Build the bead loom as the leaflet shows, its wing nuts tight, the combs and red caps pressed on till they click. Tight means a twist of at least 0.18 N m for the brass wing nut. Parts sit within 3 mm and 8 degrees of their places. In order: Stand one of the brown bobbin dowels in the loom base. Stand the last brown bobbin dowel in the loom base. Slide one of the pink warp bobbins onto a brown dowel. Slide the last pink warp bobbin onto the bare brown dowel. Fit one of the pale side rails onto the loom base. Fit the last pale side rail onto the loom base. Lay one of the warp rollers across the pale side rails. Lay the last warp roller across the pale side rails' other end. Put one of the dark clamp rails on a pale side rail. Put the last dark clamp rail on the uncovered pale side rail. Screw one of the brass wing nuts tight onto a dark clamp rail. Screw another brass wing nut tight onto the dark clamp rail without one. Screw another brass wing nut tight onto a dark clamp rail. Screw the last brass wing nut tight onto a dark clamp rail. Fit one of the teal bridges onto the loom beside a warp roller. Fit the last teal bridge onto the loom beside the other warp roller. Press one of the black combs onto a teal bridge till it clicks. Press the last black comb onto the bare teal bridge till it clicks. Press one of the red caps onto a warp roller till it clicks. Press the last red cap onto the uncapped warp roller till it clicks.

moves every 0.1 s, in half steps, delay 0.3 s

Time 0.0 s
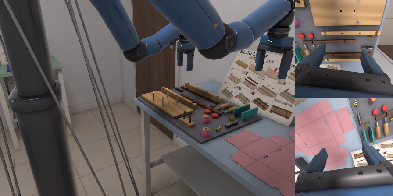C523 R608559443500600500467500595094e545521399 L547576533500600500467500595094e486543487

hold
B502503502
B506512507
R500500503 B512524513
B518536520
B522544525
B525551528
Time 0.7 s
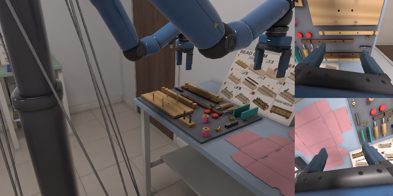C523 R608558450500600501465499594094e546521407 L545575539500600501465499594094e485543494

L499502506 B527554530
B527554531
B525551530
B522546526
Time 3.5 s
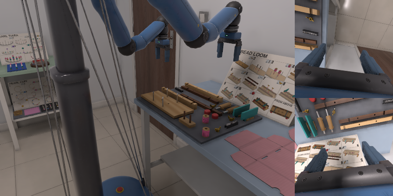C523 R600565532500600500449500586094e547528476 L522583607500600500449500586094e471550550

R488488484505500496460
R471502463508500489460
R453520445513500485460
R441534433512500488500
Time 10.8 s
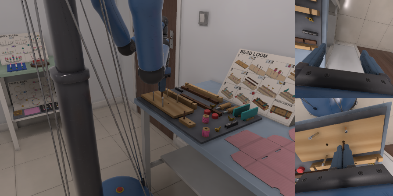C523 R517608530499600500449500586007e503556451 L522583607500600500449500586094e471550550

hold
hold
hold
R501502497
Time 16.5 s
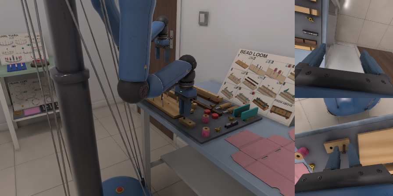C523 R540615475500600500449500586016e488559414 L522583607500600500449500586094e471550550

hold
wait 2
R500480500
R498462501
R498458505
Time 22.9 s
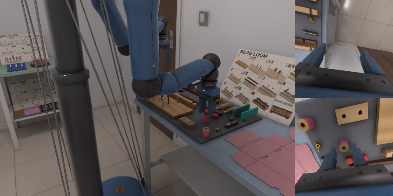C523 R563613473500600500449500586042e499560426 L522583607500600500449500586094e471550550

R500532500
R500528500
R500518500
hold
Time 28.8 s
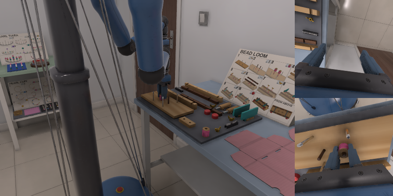C523 R517616529500600500449500586026e503557451 L521583607500600500449500586094e471550550

R501458497
R506452486
R514458469
R527474440
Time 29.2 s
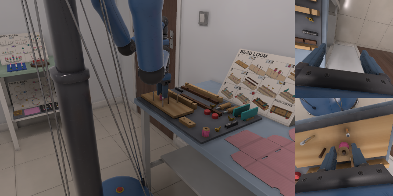C523 R518613529500600500449500586042e503557451 L522583607500600500449500586094e471550550

R541488414
R546500402
R545506400
R547508400
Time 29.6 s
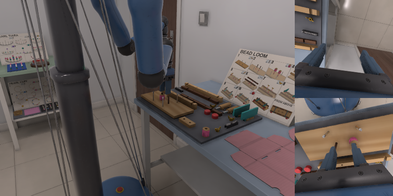C523 R522605520500600500449500586042e503558445 L521583607500600500449500586094e471550550

R547508400
R545510400
R545510400
R547510400
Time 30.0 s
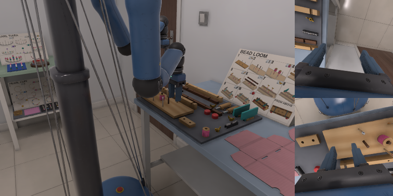C523 R533606498499600501449499586042e500560428 L522583607500600500449500586094e471550550

R549510399
R547510400
R547510400
R546512402
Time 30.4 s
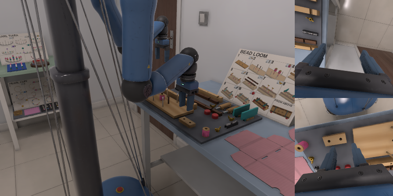C523 R544608473499600501449499586042e489559416 L522583607500600500449500586094e471550550

R544514408
R532518429
R522518454
R511512477
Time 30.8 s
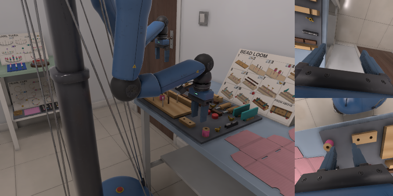C523 R553610454499600501449499586042e482558417 L521583607500600500449500586094e471550550

hold
R502500499
hold
R500502500
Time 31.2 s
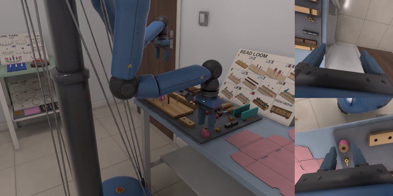C523 R557613445500600500449500586042e481558420 L522583607500600500449500586094e471550550

R502514499
R503528501500502500500
R501532502
R500528500
R500514500
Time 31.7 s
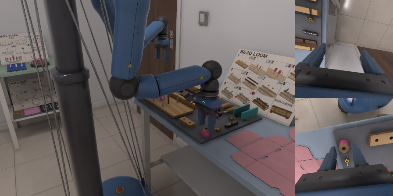C523 R557615445500600500449500586042e481558421 L522583607500600500449500586094e471550550

R500504500
hold
R500500500500500500460
R500498500500500500460
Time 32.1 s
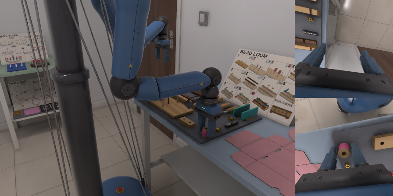C523 R557620446500600500449500586042e481558421 L522583607500600500449500586094e471550550

R500498500500500500460
R500500500500500500467
hold
hold
hold
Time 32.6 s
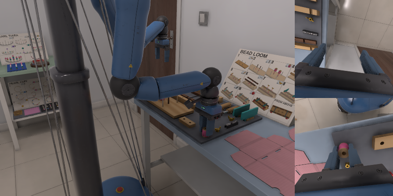C523 R557620446500600500449500586026e481558421 L522583607500600500449500586094e471550550

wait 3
R496486506
R492472520
R479468544
R470470566
R463474580
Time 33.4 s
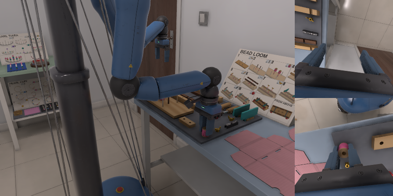C523 R557618447500600500449500586026e481558420 L522583607500600500449500586094e471550550

R462478587
R460480588
R461480590
R461480590
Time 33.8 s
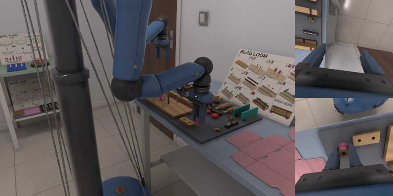C523 R551612459500600499449501586026e484558416 L521583607500600500449500586094e471550550

R461482590
R459482589
R460480588
R461480590
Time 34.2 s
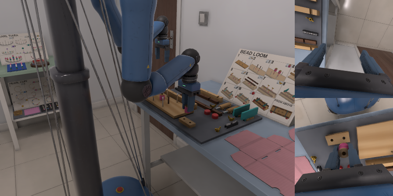C523 R541608481500600499449501586026e494560420 L522583607500600500449500586094e471550550

R461482590
R461486585
R465492579
R476500556
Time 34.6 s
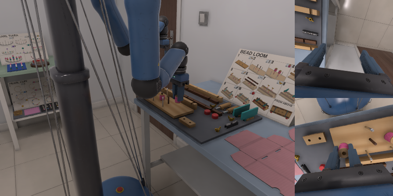C523 R532604501500600499449501586026e501560431 L522583607500600500449500586094e471550550

R487506533
R494506514
hold
hold
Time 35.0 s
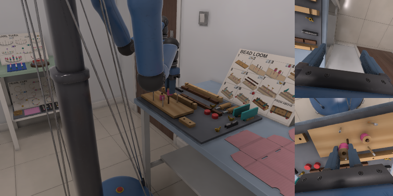C523 R526603515500600499449501586026e503559440 L522583607500600500449500586094e471550550

hold
R500506500
R498512501
R498514501
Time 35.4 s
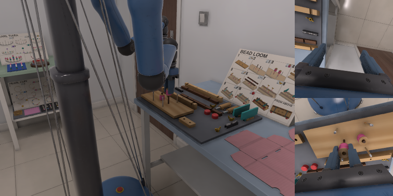C523 R525603516500600500449500586026e503559441 L522583607500600500449500586094e471550550

R500512500
hold
hold
R500500500
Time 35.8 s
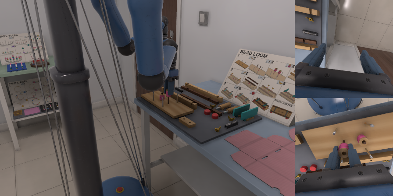C523 R525606517500600500449500586026e503559441 L522583607500600500449500586094e471550550

hold
R500502500
R500514500
R500528500
R499536498
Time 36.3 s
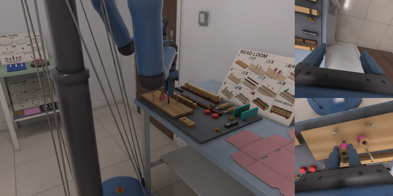C523 R525607517500600500449500586026e503559441 L522583607500600500449500586094e471550550

R500534500
R500526500
R500518500
hold
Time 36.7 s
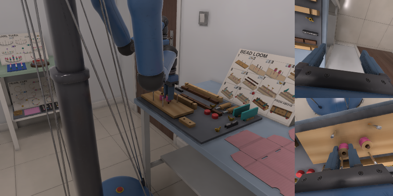C523 R525614517500600500449500586026e503559440 L522583607500600500449500586094e471550550

hold
hold
R500502500500500500516 L500500500500546500500
R500500500 L502498499502586499500
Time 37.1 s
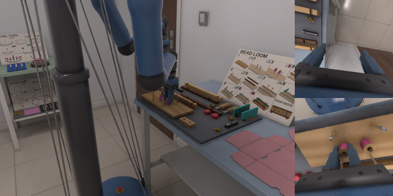C523 R525616517500600500449500586026e503559440 L521583607500600500449500586094e471550550

L503488492506566495500
R500496500 L505480482511530490460
R500478500 L510484462511522490460
R502460499 L516492441508528494460
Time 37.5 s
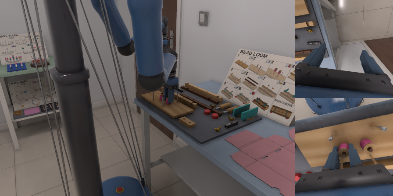C523 R525616517500600500449500586042e503559440 L522582606502600502488498599094e470551549

R513450498 L519500429505532497460
R529450495500500500495 L520506426504534500462
R559464489 L520508426504536503500
R584478486 L521508428504536503500
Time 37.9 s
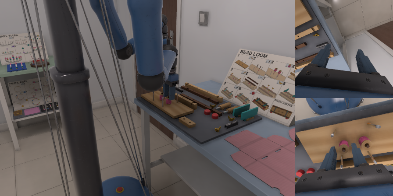C523 R526610517500600500449500586042e503559440 L524580597508599508506492600063e468553543

R598490486 L521510428504536503500
R601498484 L520512426501536502500
R600502483 L520510426496536500500
R599504483 L518510427494536501500
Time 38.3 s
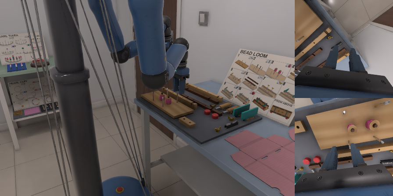C523 R543603514499600500449499586037e508558444 L529582578509599509536489593032e464557533

R599504485 L518510427496536502500
R601504484 L520514426498536505500
R601504484 L520522426500536509500
R601504484 L520534426498534510500
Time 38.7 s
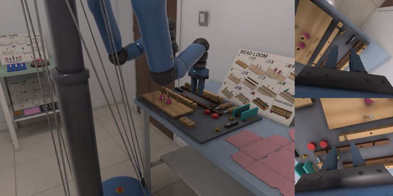C523 R565603510499600500449499586037e516556448 L534584562510599504560491579032e462558528

R599506483 L518556431496532511500
R591508485 L516574441496530511500
R566512490 L510586457496522506500
R542512495 L506588475498512501500
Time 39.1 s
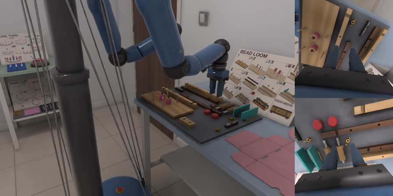C523 R588605507499600500449499586037e529551453 L538593546503600501580497560032e463558524

R519508498 L501572488499506498500
L500546496
L499524498
hold
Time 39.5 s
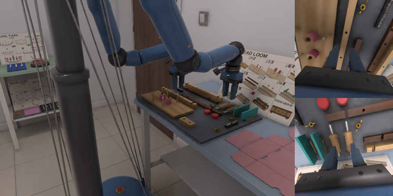C523 R599607505499600500449500586037e536547456 L540611539499600500586501551032e462558523

R500500500
hold
hold
hold
hold
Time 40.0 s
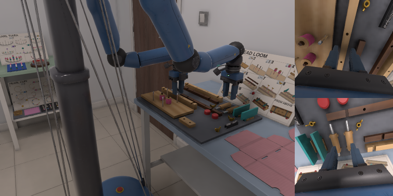C523 R599607505500600500449500586037e536547455 L540614539500600500586500551032e462558523

L498498501
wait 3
L500516500
L500530500
L500534500
L500530500
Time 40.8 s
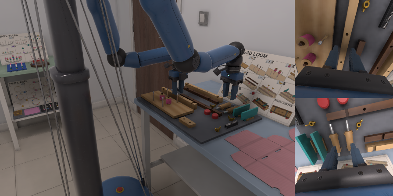C523 R599607505500600500449500586037e536547455 L540614539500600500586500551032e461558523

L500518500
hold
hold
L499498498500500500468
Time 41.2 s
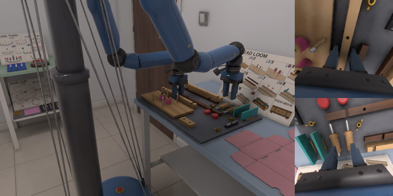C523 R599607505500600500449500586037e536547455 L540622539500600500586500551032e462558523

hold
L500500500
hold
hold
hold
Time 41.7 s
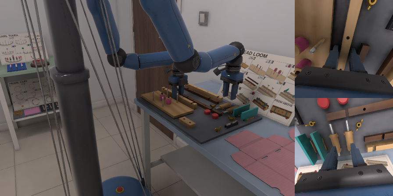C523 R599607505500600500449500586037e536547455 L540622539500600500586500551025e462558523

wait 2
L500480500
L497456499
L489432492
L481418483
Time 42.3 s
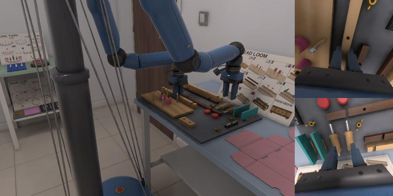C523 R599607505500600500449500586037e536547455 L540620539500600500586500551017e461558523

L463422469
L444436458
L430462447
L423484442
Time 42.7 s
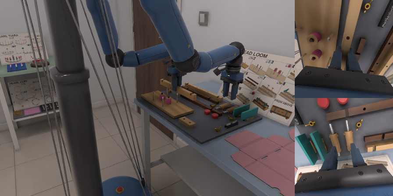C523 R599607505500600500449500586037e536547455 L537606537501600500586499551017e459559522

L423498442
L429506445
L450514460
L471516476
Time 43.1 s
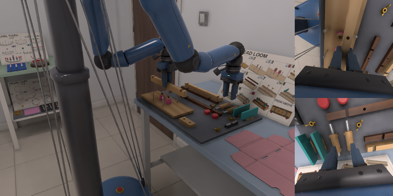C523 R599607505500600500449500586037e536547455 L521599525500600500586499551017e446560519

L489510490
L496504497
hold
hold
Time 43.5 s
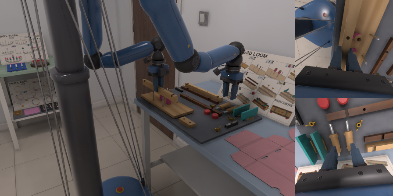C523 R598607505500600500449500586037e536547455 L512602518500600500586500551017e434559519

L497504499
L497512499500498500500
L500514500
L500512500
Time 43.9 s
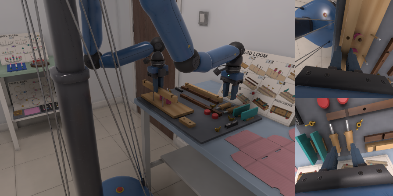C523 R599607505500600500449500586037e536547455 L512602517500600500586500551017e433559519

L500512500
L500512500
hold
hold
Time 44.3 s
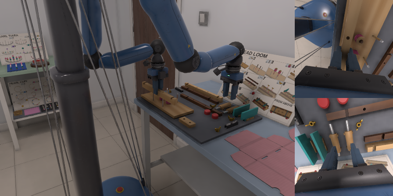C523 R599607505500600500449500586037e536547455 L511605517500600500586500551017e433559519

hold
L500516500
L500534500
L500542500
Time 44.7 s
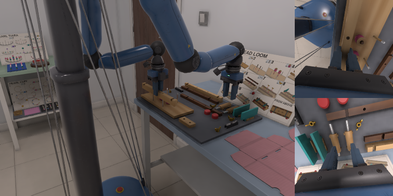C523 R598607505500600500449500586037e536547455 L512606518500600500586500551017e432559519

L500540500
L499530498
L499518498
L500508500
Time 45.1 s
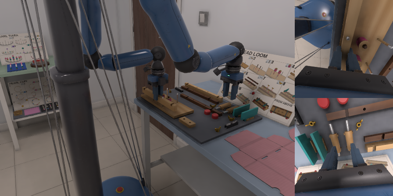C523 R599607505500600500449500586037e536547455 L512614518500600500586500551017e432559519

L500504500
hold
hold
L500502500500500500515
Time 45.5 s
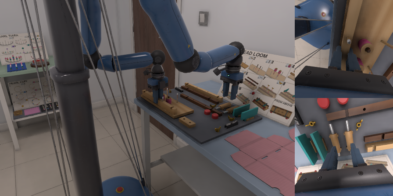C523 R598607505500600500449500586037e536547455 L511617517500600500586500551017e432559519

L500500500
hold
L500496500
L500480500
L500462500
L500452500
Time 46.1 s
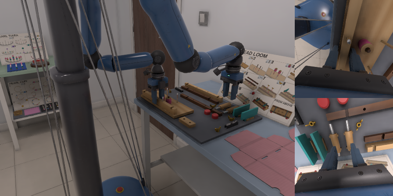C523 R599607505500600500449500586037e536547455 L512617517500600500586500551032e432559519

L506452504
L526464516
L548480530
L569494542
